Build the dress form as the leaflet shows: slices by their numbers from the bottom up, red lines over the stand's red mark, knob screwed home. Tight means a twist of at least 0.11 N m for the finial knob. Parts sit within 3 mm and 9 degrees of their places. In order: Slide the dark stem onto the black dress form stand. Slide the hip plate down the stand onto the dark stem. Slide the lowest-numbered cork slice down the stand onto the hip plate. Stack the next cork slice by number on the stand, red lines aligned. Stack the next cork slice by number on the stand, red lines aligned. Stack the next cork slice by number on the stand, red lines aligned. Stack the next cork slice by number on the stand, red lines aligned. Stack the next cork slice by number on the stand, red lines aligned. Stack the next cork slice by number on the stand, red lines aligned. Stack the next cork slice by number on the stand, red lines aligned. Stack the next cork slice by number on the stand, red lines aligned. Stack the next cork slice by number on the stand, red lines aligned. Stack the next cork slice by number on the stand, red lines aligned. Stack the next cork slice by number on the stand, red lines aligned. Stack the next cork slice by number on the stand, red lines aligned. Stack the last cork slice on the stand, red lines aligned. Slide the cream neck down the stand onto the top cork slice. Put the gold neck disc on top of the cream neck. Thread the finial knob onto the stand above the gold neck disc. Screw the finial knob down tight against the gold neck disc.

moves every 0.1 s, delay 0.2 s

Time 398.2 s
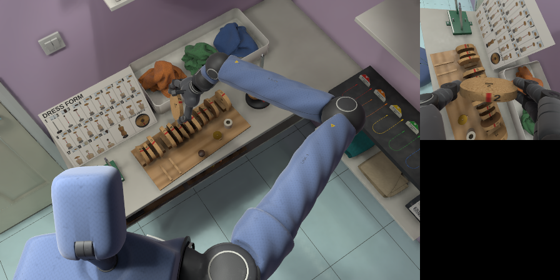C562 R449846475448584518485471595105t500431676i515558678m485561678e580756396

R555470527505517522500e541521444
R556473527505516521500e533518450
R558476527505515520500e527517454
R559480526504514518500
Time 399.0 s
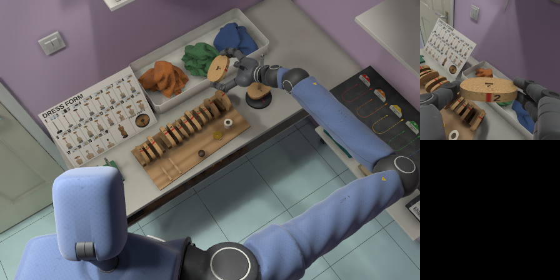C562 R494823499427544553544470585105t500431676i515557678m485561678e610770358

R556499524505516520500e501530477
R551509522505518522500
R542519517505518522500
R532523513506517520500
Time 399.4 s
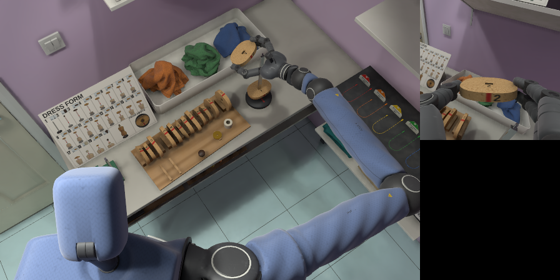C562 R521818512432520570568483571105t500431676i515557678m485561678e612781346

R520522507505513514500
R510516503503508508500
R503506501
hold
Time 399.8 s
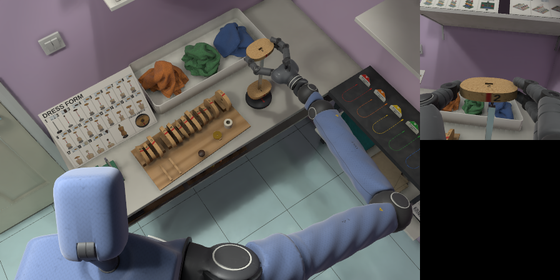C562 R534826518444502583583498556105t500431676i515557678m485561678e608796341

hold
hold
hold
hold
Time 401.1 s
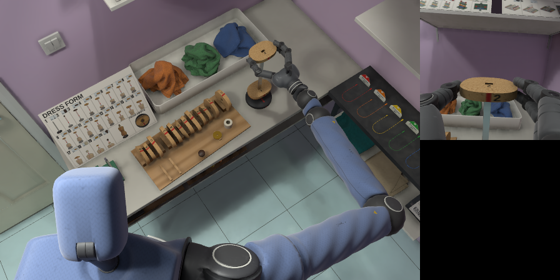C562 R535830518446499584584500554105t500431676i515557678m485561678e606799342

R499504499e498501503
R499505499
R498504500
R498503499
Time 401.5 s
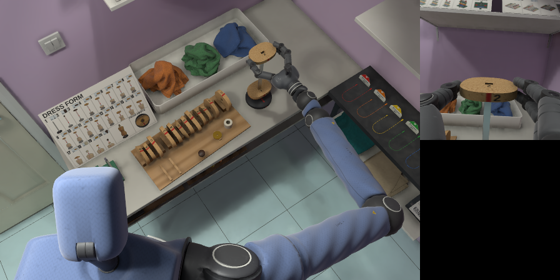C562 R535833518446499584584500554105t500431676i515557678m485561678e605800342

R498503499
R499504499
R499503499
R499502499
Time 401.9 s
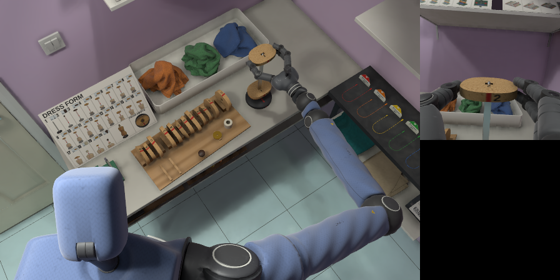C562 R535835518446499584584500554105t500431676i515557678m485560678e605801342

hold
hold
hold
R499506499
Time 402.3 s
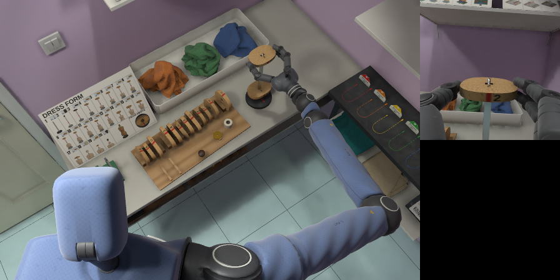C562 R535836518446499584584500554105t500431676i515557678m485560678e604801342

R499515499
R498529499e489514505
R498540499e484519507
R498548499e480523509
R499550499e478525509
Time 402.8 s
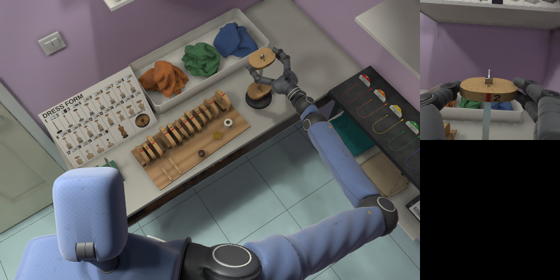C562 R535845518445499584584500555105t500431676i515557678m485560678e601806343

R498551499e476526510
R499550499e474526510
R498550499e472526511
R498548499e471525512
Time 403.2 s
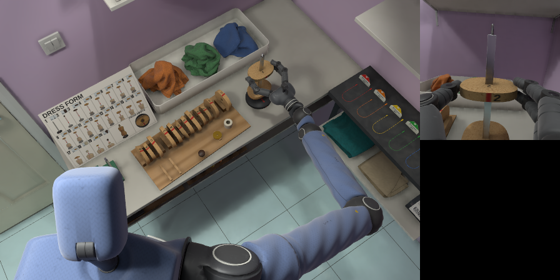C562 R535867518445498584584500555105t500431676i515557678m485560678e592816346

R498540499e474521511
R498530499e479516510
R499517499
R499507499
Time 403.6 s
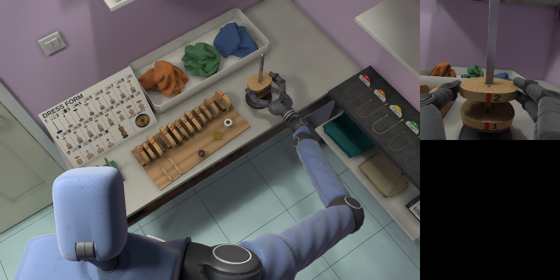C562 R535886518445498584584500555105t500431676i515557678m485560678e582824350

R499501499
hold
hold
R499500498t500504501i500497500m500496501
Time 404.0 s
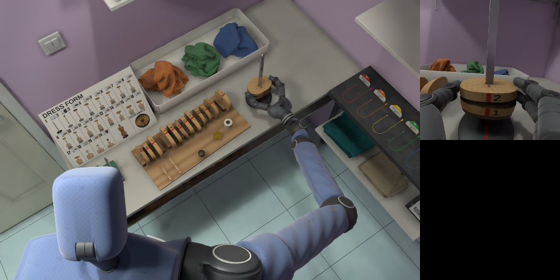C562 R535889518446498584584500554105t500431676i515557678m485561678e581825350

R500500497t500499500i500499500m500499500
R501500496t500498500i500502500m500501500
R501500496t500497500i500503500m500502500
R501499496t500497500i500504500m500503500
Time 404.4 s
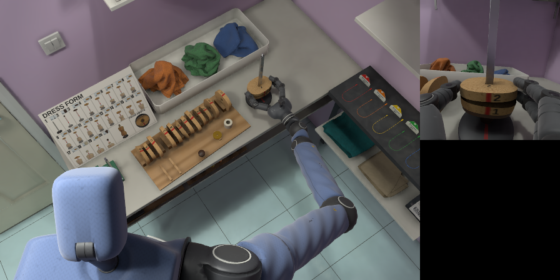C562 R535890518446498584584500554108t500429676i515558678m485563678e581826350

R501497495t500494500i500511500m500508500
R504494489t500489500i500518500m500517500
R508491481t500493500i500517500m500515500
R508485470500499498500t500496500m500508500
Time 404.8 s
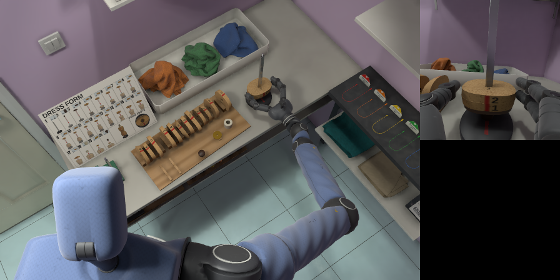C562 R536889515446499584584500554126t500422677i515569679m485572678e583825348

R503479462499497496500
R488475459498492490500e540464477
R473476460497487484500
R461479468496484478500e532455497
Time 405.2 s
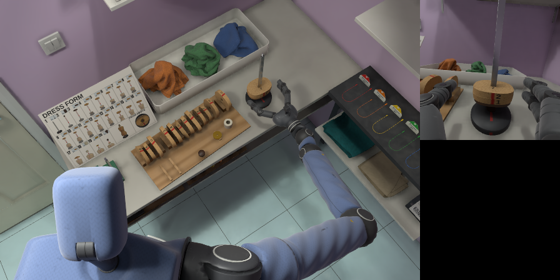C562 R537883501443504582582495558139t500418676i515580678m485580678e597816336

R455485474495482475500e523461506
R451486479494480474500e516460518
R453487481494480474500e511457529
R452487483493480474500
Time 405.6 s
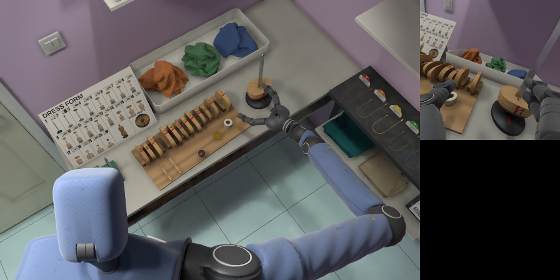C562 R520877489431529567562475574139t500418676i515580678m485580678e608799337

R448489483493480473500
R442489483493479472500
R435491484493479471500e479466564
R430493486493480472500e468468572
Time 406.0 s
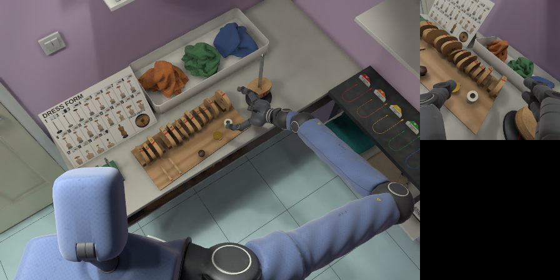C562 R503874482431554548533464587139t500418676i515580678m485580678e609787347

R429494488494482474500e458470576
R433495490494483476500
R437496490495484477500
R442497491495486479500
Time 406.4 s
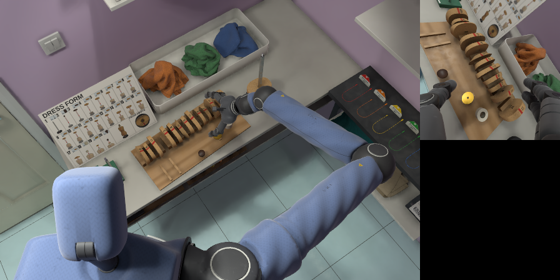C562 R476873475446580528496464593139t500418676i515580678m485580678e598776372

R445498492495487480500e434478563
R449499493496488481500e430477559
R453502493496488481500
R457505492496488481500
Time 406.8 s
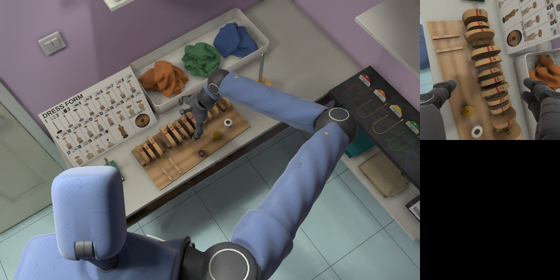C562 R454873470466593515469474591139t500418676i515580678m485580678e574768398

R459506493496488481500
R462510493496488481500
R466515493497488482500e419490530
R475514495498491486500e437492520
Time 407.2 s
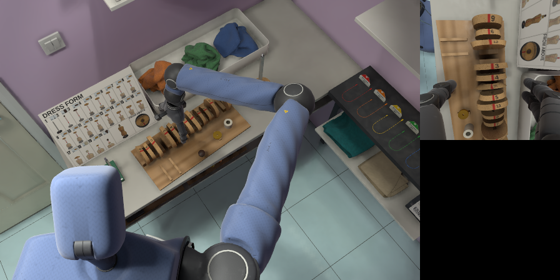C562 R436878466492600505447491584139t500418676i515580678m485580678e537760419

R487509497499495492500e462493511
R496504498e482497505
Re493498502
hold
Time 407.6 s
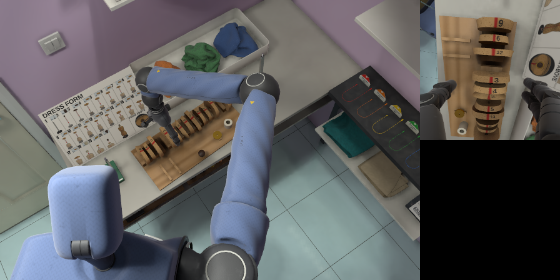C562 R430883464504600503439500579139t500418676i515580678m485580678e519757424

hold
hold
hold
R497508500t500504500i500498500m500497500
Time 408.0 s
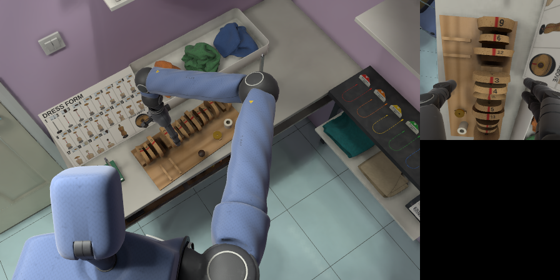C562 R430882464504600503439500579139t500418676i515580678m485580678e519757424

R496518500t500513500i500490500m500489500
R497530499501499500500i500489500m500488500
R498534499t500509500i500489500m500488500
R499529499t500505500i500489500m500488500
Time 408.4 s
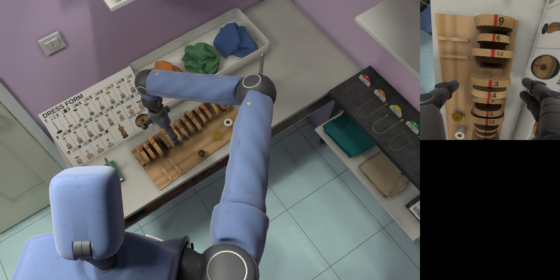C562 R429889464504600503438500579120t500429677i515572678m485571678e517762424

R498518499t500504500i500489500m500488500e496511498
R499508499t500505500i500489500m500489500
Rt500496500i500501500m500499500
Rt500499501i500502500m500497501
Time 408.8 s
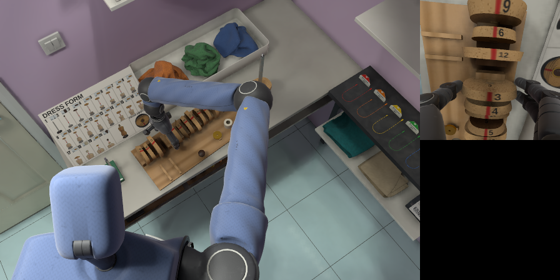C562 R429899465504600504438499579106t500433677i515560678m485562678e515767423

Rt500502501i500501500m500495501
Ri500498500
Rt500507500i500493500m500490500
Rm500490500
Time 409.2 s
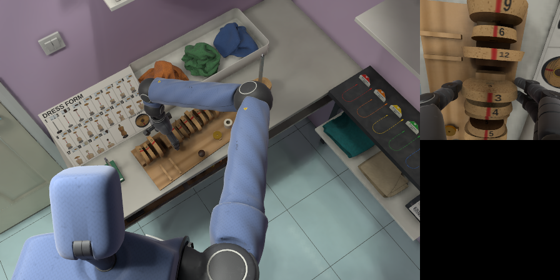C562 R429899465504600504438499579106t500433677i515560678m485562678e515767423

Rt500506500m500490500
Rm500490500
Ri500497500
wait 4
R498496499
R498492498
R498481498
R498468499500500501500
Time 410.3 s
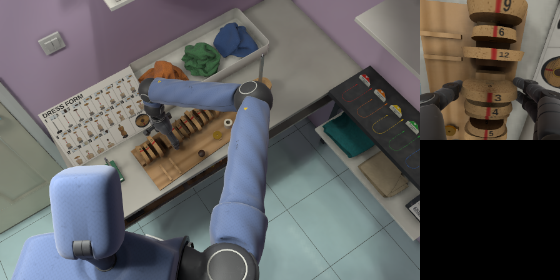C562 R429898465504600504438499579103t500434677i515557678m485561678e515767423

R500454500500502502500e516476501
R504446501501504505500e527470499
R511443503502508511500e546468493
R517445505502511516500e565476483
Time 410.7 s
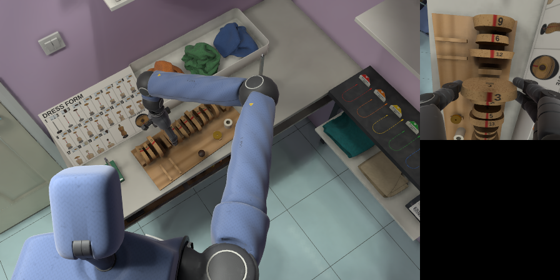C562 R429881464500600505441496580102t500433677i515557678m485560678e523757423

R523451507503513519500e574490474
R527457509503513520500e575502467
R530462511503513520500e573507462
R537464516503513520500e571509457
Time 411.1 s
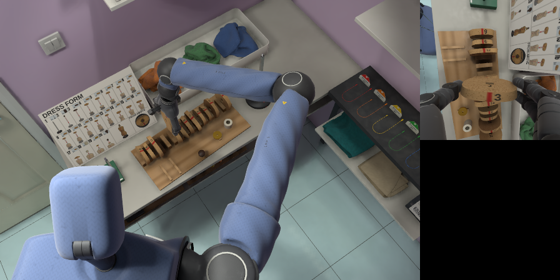C562 R437861468478597511458480589102t500433677i515557678m485560678e551750415

R545465521504513519500e570508452
R551466524504512518500e562508452
R554467525503511516500e554508453
R554468525503510516500e547507455
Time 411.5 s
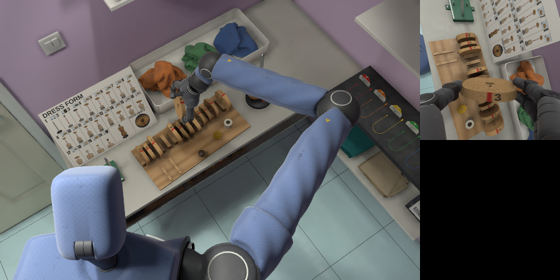C562 R454846477457588521481468593102t500433677i515557678m485560678e579752397

R553469526503510516500e542508456
R553469526503511516500e537510457
R553470526504512516500e533511458
R554471525504512518500e530512458
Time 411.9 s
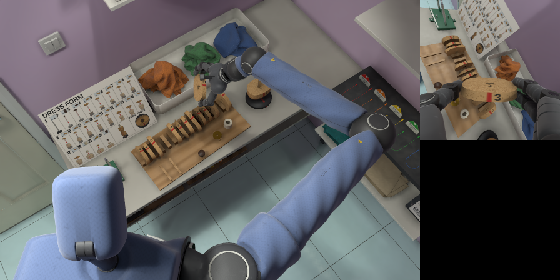C562 R476833488443576531502464593102t500433677i515557678m485560678e597754380

R555474525504514520500e527518457
R556478525505516523500e524527455
R556485524506518526500e520535455
R553491522507520528500e515542456
